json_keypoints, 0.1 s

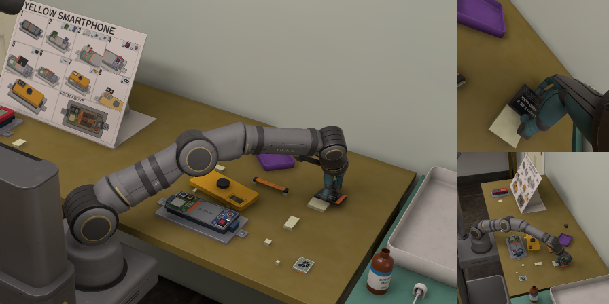R 526 -377 8, -14 -1 -99, 99 -4 -14, 31, tips 13 9 93, 13 69 92, 6 37 56. Base. Camera -823 -794 991, 75 40 -53, 50 -87 6
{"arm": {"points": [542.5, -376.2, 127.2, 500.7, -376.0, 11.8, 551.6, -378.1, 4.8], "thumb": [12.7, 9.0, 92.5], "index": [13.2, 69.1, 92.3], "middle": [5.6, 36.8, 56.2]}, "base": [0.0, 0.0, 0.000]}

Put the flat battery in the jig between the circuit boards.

{"arm": {"points": [541.2, -375.1, 137.5, 506.9, -374.4, 21.1, 542.9, -376.7, 16.2], "thumb": [12.7, 13.2, 91.9], "index": [13.5, 65.3, 91.6], "middle": [5.6, 37.3, 55.1]}}
